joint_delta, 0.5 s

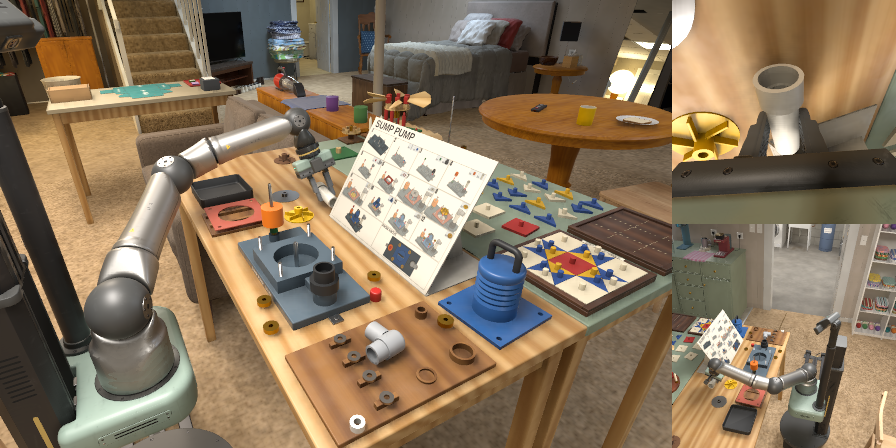R joints 114 -70 84 68 57 87 90, 618 250 38, 23 -30 -93, 96 -7 26, 31. Torso joints 295. Base. Camera 105 -767 542, 42 78 -47, 88 -48 -1

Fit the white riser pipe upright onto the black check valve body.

R439566429627491451480469
